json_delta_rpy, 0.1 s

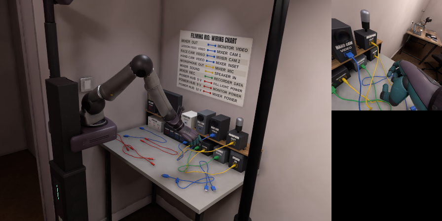R 498 -308 164, 41 10 -91, 26 -96 1, 11, tips 18 28 106, 18 66 108, 6 43 74, -10 40 66, -21 39 60. Base. Camera -594 -1186 858, 66 67 -34, 72 -69 5

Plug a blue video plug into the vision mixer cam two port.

{"arm": {"position": {"x": -11.2, "y": -0.1, "z": -9.8}, "rotation": {"roll": 0.0, "pitch": 0.2, "yaw": 8.6}}}
